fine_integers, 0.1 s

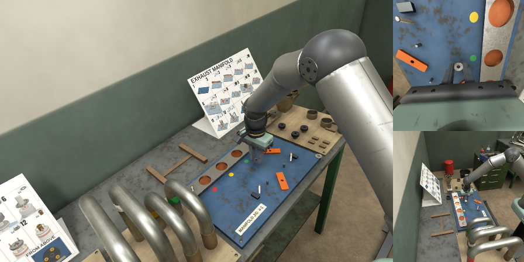R 555 -198 33, 1 0 -100, 100 1 1, 21. Base. Camera 137 336 675, 67 -47 -58, -66 -74 -16
55500,-19828,3258,22019,22333,76,2122,0,0,0

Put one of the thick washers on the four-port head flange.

55483,-19828,3494,22033,22335,71,34,0,0,0
